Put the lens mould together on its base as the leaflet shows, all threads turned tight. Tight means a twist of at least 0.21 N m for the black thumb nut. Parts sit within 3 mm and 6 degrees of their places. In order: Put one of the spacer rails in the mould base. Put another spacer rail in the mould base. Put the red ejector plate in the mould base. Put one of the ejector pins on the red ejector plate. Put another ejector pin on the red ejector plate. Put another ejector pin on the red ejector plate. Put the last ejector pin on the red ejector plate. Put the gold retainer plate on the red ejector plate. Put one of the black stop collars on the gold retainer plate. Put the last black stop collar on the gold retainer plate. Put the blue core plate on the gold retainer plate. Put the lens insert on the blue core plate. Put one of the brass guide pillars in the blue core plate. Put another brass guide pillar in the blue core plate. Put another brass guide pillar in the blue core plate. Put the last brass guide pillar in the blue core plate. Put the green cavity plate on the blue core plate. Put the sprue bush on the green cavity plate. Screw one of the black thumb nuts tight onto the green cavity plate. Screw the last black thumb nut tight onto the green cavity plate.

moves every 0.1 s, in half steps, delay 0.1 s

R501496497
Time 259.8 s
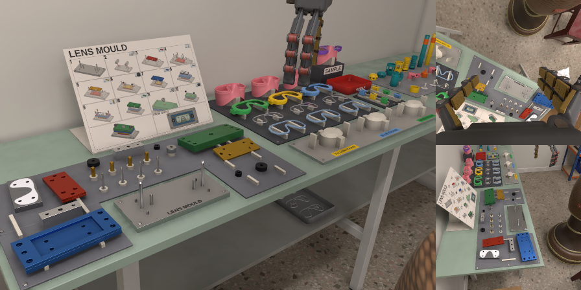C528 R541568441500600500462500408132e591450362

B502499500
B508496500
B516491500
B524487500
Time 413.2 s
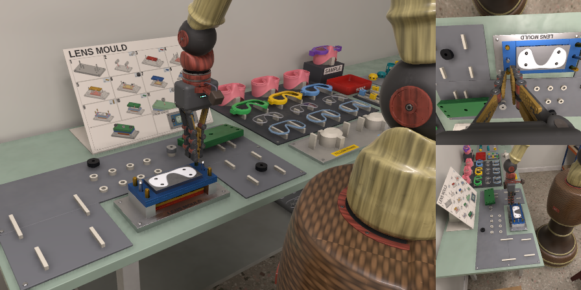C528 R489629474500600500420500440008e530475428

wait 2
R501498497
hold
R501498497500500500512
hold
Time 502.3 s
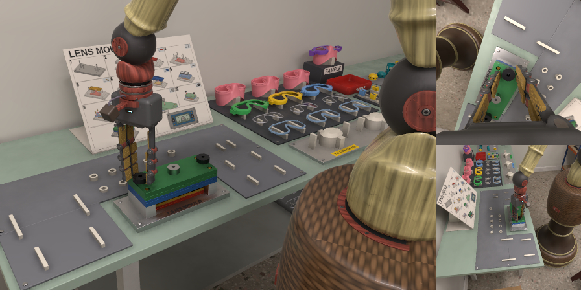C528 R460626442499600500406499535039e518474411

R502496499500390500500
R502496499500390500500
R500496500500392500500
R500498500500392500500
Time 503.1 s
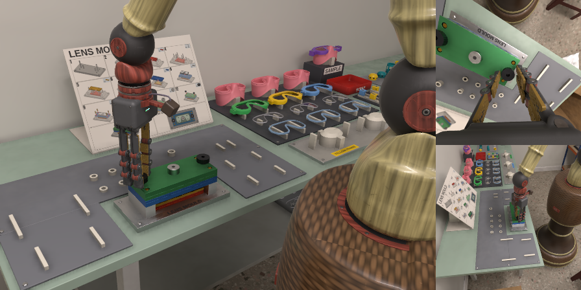C528 R460626442500600500472500404039e517474411

R502496499500392500500
R502498499500392500500
R502498499500392500500
R502498499500392500500
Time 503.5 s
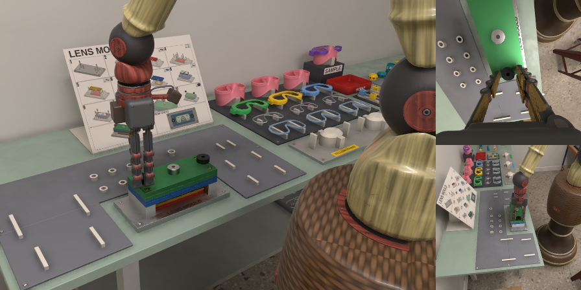C528 R460626442500600500552500414039e517474411

R503496501500390500500
R504496500498390501500
R504496498498392501500
R502498499500392500500
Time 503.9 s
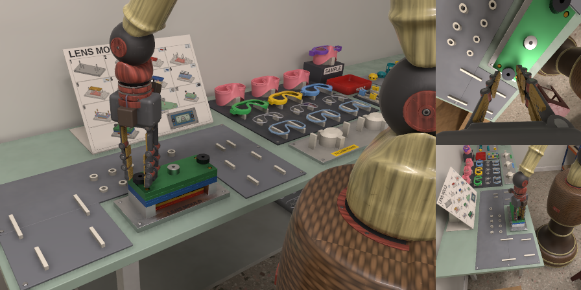C528 R460626442500600500598500480039e518474411

R503498501500392500500
R504496500500392500500
R504496500501398502500
R502496499501436502500
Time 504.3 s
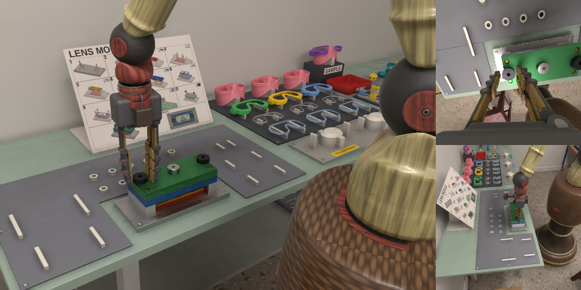C528 R460626442500600500582500557039e518474411

R502498499500478500500
hold
R503498501500500500477
R503496501
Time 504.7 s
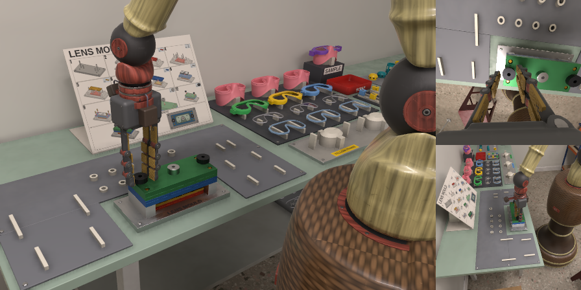C528 R460626442500600500570500572039e518474411

hold
hold
hold
hold
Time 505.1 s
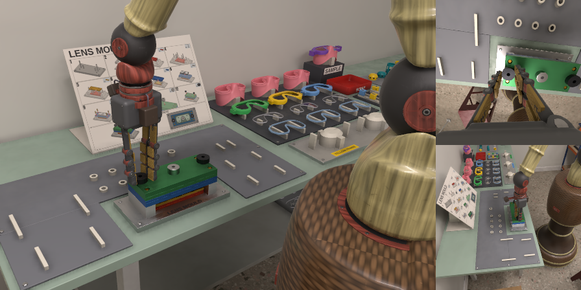C528 R461626442500600501570500572031e518474411

hold
hold
R502496499500508500500
R500498500500546500500
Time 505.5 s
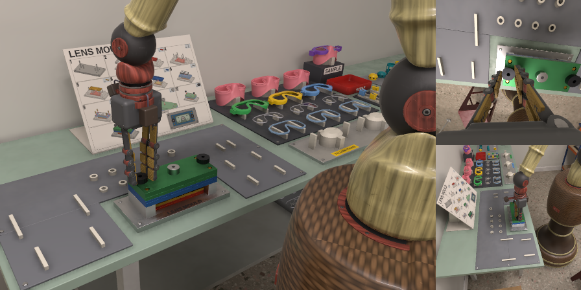C528 R461626442500600501570500571030e518474411

R500498500500586500500
R500498500500606500500
R500498500500610500500
R500498500500608500500
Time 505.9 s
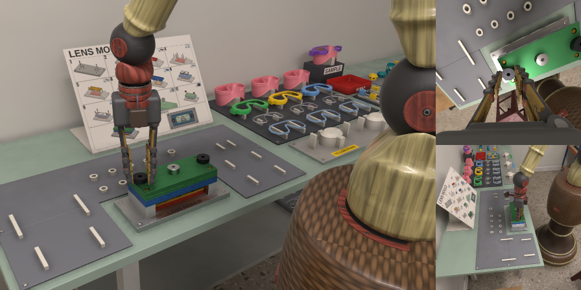C528 R460626442500600500599500515030e518474411

R500498500500608500500
R502498499500610500500
R503498501500610500500
R503498501500608500500
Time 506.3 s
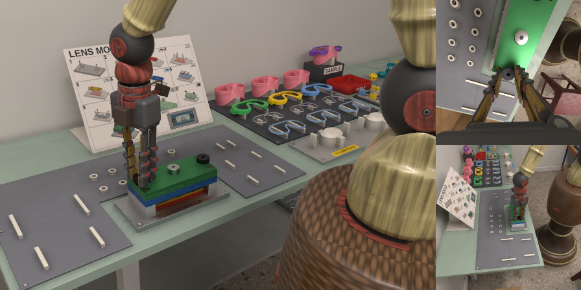C528 R460626442500600500578500438030e517474411

R503498501500608500500
R503498501500610500500
R503498501500610500500
R504498500500608500500
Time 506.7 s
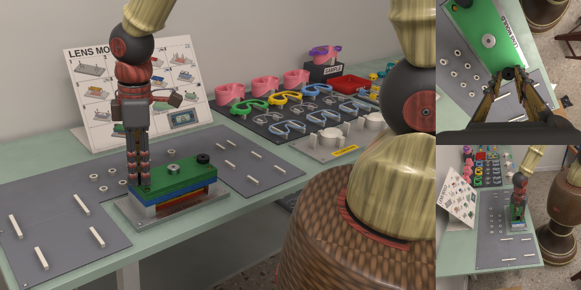C528 R460626442500600500508500400030e517474411

R504498500500608500500
R504498498502608499500
R504498498502610499500
R504496498500610500500
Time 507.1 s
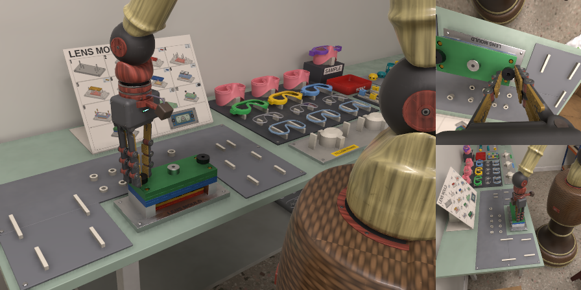C528 R460626443500600500432500426030e517474411

R504496498500608500500
R504496498500608500500
R503496496500610500500
R503496496500610500500
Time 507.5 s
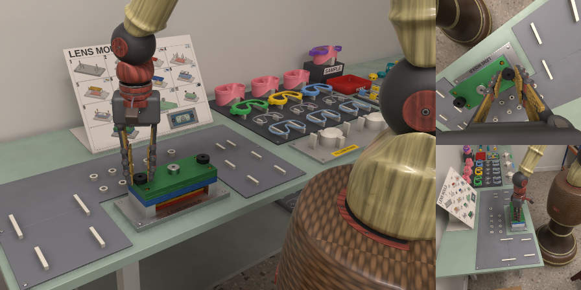C528 R460626443500600500400500500030e518474411

R503496496500608500500
R503498496500608500500
R503498496500608500500
R503498496500608500500
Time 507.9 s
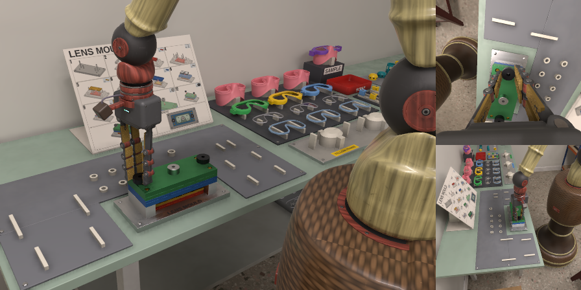C528 R461626443500600500432500573030e518474411

R501498497500610500500
R501496497500610500500
R501496497500602500500
R501496497500562500500
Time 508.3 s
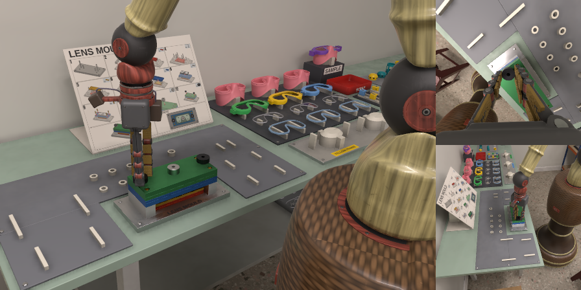C528 R461626442500600500507500600030e518474411

R501496497500522500500
hold
hold
R501496497500498500510
R502496499500498500509
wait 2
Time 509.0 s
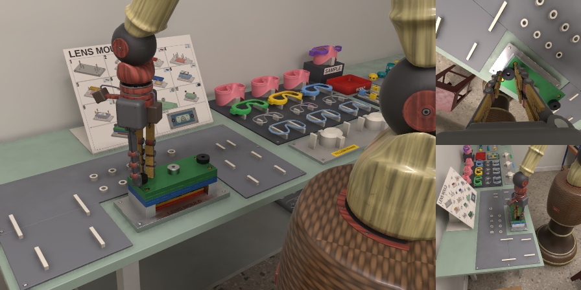C528 R461626442500600500525500597030e518474411

R501496497500500500500
hold
R501498502500492500500
R501498502500456500500
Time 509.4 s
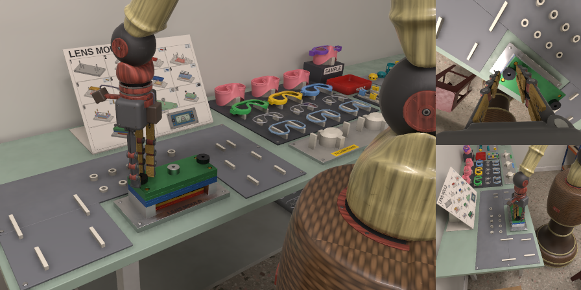C528 R461626442500600500525500597039e518474411

R503498501500418500500
R503496501500400500500
R503496501500398500500
R503496501500398500500
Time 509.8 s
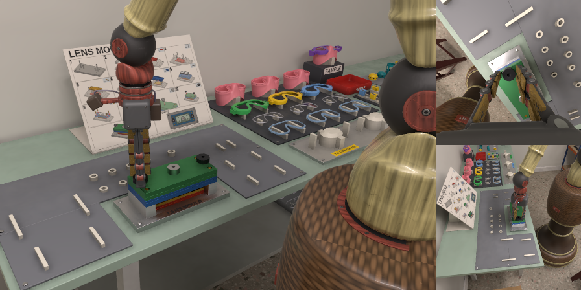C528 R461626442500600500474500597039e518474411

R503498501498398501500
R501498502498398501500
R501496502500398500500
R501496502500396500500
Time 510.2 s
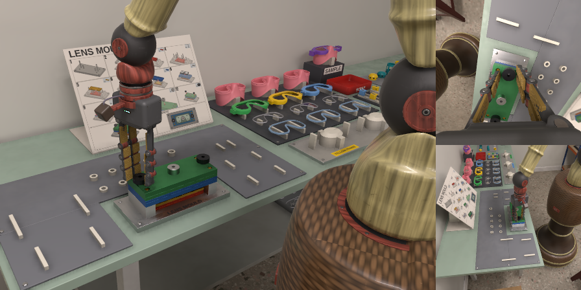C528 R461626442500600500414500551039e518474411

R502496499500396500500
R502498499500398500500
R502498499500398500500
R500498500500398500500
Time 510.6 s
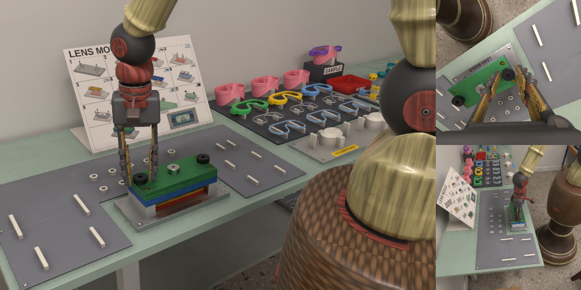C528 R460626442500600500403500476039e518474411

R500496500500398500500
R502496499500398500500
R502496499500398500500
R502498499500396500500
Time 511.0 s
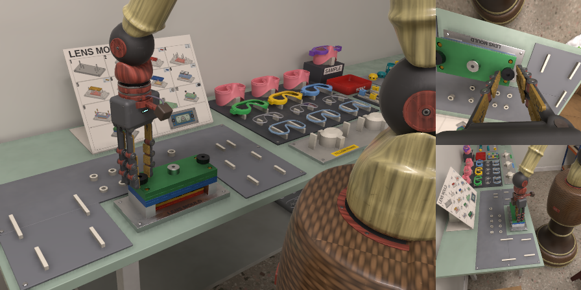C528 R460626442500600500448500415039e517474411

R502498499500396500500
R502498499500398500500
R502496499500398500500
R502496499500398500500
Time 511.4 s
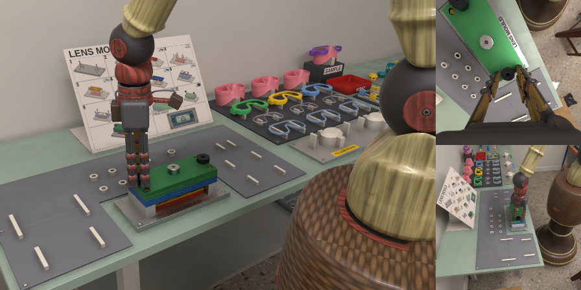C528 R460626442500600500523500403039e517474411

R503496501500404500500
R503498501500440500500
hold
R502496499500498500500
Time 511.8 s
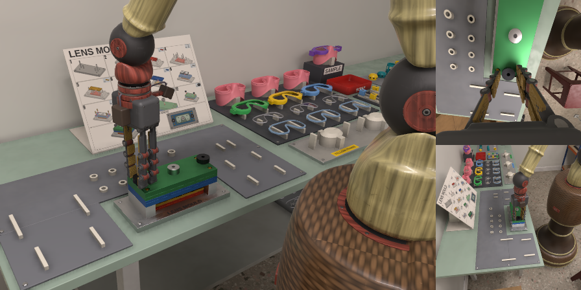C528 R460626442500600500576500436039e517474411

R502496499500500500477
hold
hold
hold
hold
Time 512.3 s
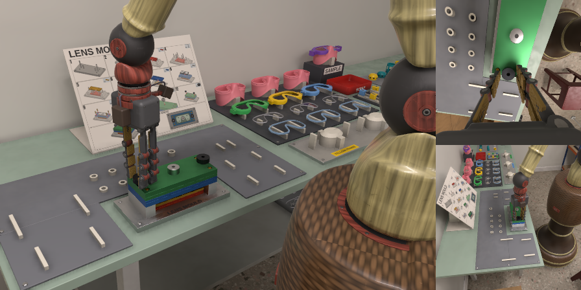C528 R460626442500600500577500436039e517474411

hold
hold
hold
hold
